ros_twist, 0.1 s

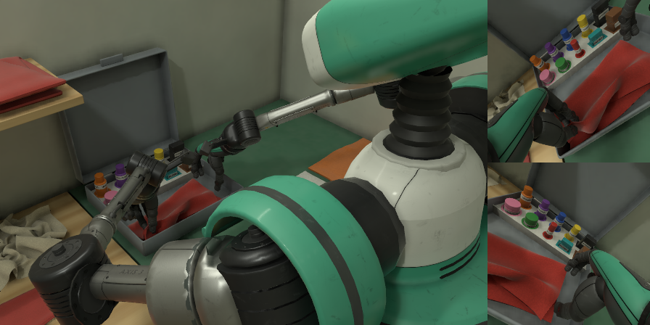R 627 -113 57, 5 7 -100, 100 6 5, 58, tips 15 11 124, 24 83 126, 7 83 125, -10 40 66, -21 39 60. L 584 85 44, -16 -5 -99, -99 0 16, 0, tips 15 -35 125, 25 -50 126, 6 -50 126, -10 -43 56, -22 -42 51. Base. Camera -194 457 789, 63 -53 -56, -64 -77 0

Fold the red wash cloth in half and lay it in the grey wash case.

right_twist: {linear: {x: 0.000, y: 0.000, z: 0.000}, angular: {x: 0.00, y: 0.00, z: 0.00}}
right_gripper: {position: 0.058}
right_thumb: {thumb_x: 0.000, thumb_y: 0.000, thumb_z: 0.000}
right_index: {index_x: 0.000, index_y: 0.000, index_z: 0.000}
right_middle: {middle_x: 0.000, middle_y: 0.000, middle_z: 0.000}
right_ring: {ring_x: 0.000, ring_y: 0.000, ring_z: 0.000}
right_little: {little_x: 0.000, little_y: 0.000, little_z: 0.000}
left_twist: {linear: {x: 0.001, y: -0.003, z: -0.029}, angular: {x: 0.00, y: 0.00, z: 0.00}}
left_gripper: {position: 0.000}
left_thumb: {thumb_x: 0.000, thumb_y: 0.000, thumb_z: 0.000}
left_index: {index_x: 0.000, index_y: 0.000, index_z: 0.000}
left_middle: {middle_x: 0.000, middle_y: 0.000, middle_z: 0.000}
left_ring: {ring_x: 0.000, ring_y: 0.000, ring_z: 0.000}
left_little: {little_x: 0.000, little_y: 0.000, little_z: 0.000}
cmd_vel: {linear: {x: 0.000, y: 0.000}, angular: {z: 0.00}}
